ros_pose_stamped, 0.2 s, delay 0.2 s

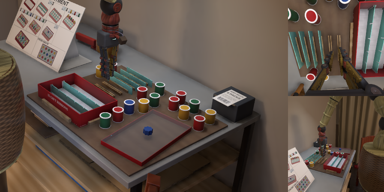R 576 -104 95, -1 0 -100, -99 14 1, 16. Base. Camera -626 -1236 913, 69 54 -49, 64 -76 7
pose: {position: {x: 0.5758, y: -0.1044, z: 0.0945}, orientation: {x: 0.657, y: -0.754, z: -0.004, w: 0.003}}
gripper: {position: 0.0160}
base: {forward: 0.0000, left: 0.0000, turn_left: 0.000}

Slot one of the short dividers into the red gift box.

pose: {position: {x: 0.6363, y: -0.1104, z: 0.0921}, orientation: {x: 0.657, y: -0.754, z: -0.001, w: 0.000}}
base: {forward: 0.0002, left: 0.0000, turn_left: 0.000}
